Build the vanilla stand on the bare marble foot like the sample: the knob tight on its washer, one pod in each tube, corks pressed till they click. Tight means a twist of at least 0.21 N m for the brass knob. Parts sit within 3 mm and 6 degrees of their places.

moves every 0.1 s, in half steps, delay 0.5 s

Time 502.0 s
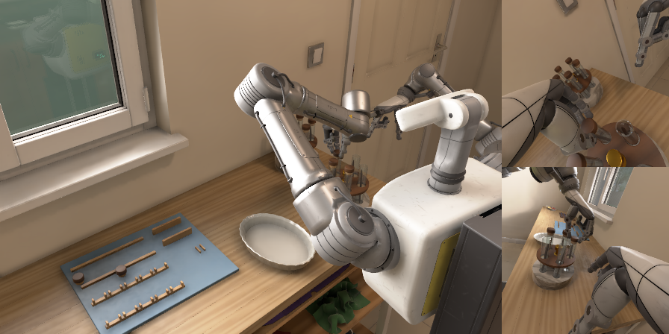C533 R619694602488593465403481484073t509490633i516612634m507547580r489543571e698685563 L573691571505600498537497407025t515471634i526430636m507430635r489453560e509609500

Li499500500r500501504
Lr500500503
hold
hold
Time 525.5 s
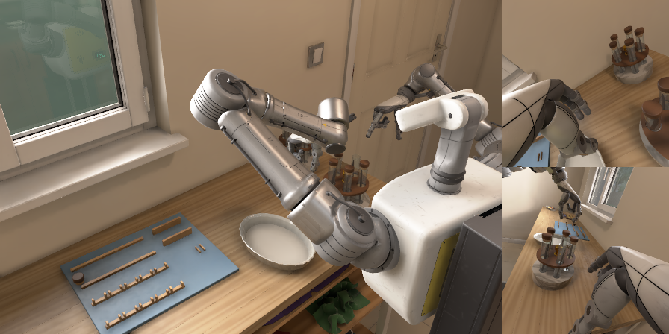C533 R619694602488593465403481484073t509490633i516612634m507547580r489543571e698685563 L533686539505600502573498432042t514479634i525420635m507420636r489456571e482605473

L370526450499470501500e460530421
L370524450497468503500
L371524449499468504500
L370524447500468503500
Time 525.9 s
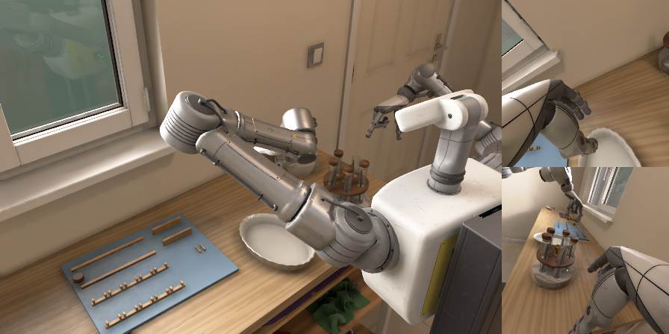C533 R618694602488593465403481484073t509490633i516612634m507547580r489543571e698685563 L509691532504600502585497447042t514479634i525420635m507420636r489456571e469610456

L371526446499470501500e481526428
L372524444499470501500e488522438
L375524441500468503500e491522446
L374524440500468503500e493522451
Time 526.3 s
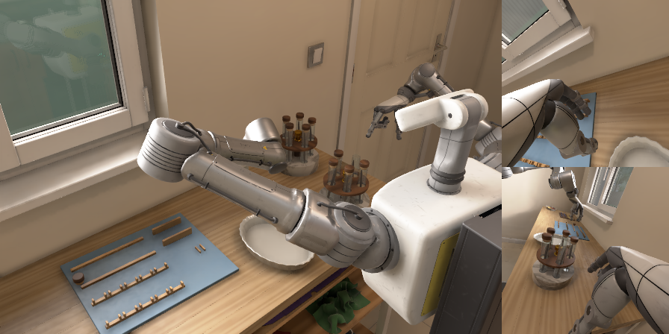C533 R618694602488593465403481484073t509490633i516612634m507547580r489543571e698685563 L482696522503600502594497467042t514479634i525420635m507420636r489456571e462616439

L375524439500470503500e494522458
L377524437497470503500e496520468
L378524436497468503500e496518473
L378524436500468503500e497516480
